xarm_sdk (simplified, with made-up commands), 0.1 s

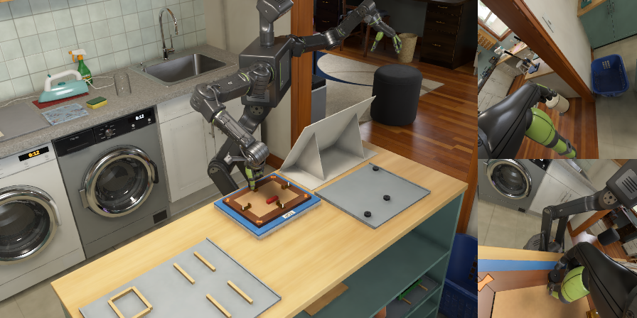R 111 -544 62, 0 0 -100, -44 90 0, 14, tips 15 26 124, 15 68 125, 7 42 71, -10 40 64, -22 39 59. L 508 338 331, 0 0 -100, -100 0 0, 96, tips 15 12 123, 21 -106 124, 4 -106 125, -13 -107 122, -28 -104 102. Base. Camera 629 -1969 1061, -32 80 -50, 94 34 -6
right.set_servo_cartesian([110.8, -544.2, 62.1, 180.0, 0.0, -153.6])
right.set_gripper_position(123)
right.move_thumb(14.8, 26.2, 124.2)
right.move_index(15.1, 67.9, 125.2)
right.move_middle(6.7, 42.4, 71.5)
right.move_ring(-9.6, 39.6, 63.8)
right.move_little(-21.5, 38.9, 58.9)
left.set_servo_cartesian([508.3, 337.6, 330.5, 179.9, 0.0, -90.0])
left.set_gripper_position(850)
left.move_thumb(15.0, 12.0, 123.1)
left.move_index(21.1, -105.6, 124.2)
left.move_middle(4.0, -106.2, 125.3)
left.move_ring(-12.6, -106.9, 121.5)
left.move_little(-28.1, -104.4, 102.2)
base.move(0.0, 0.0, 0.0)

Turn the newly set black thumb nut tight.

right.set_servo_cartesian([110.6, -544.1, 62.1, 179.9, 0.0, -153.1])
right.set_gripper_position(122)
right.move_thumb(14.8, 26.1, 124.3)
right.move_index(15.0, 67.4, 125.1)
right.move_middle(6.6, 42.3, 73.1)
right.move_ring(-9.5, 39.6, 65.8)
right.move_little(-21.6, 38.8, 59.4)
left.set_servo_cartesian([508.0, 337.6, 330.7, 179.8, -0.1, -90.0])
base.move(0.0, 0.2, 0.0)
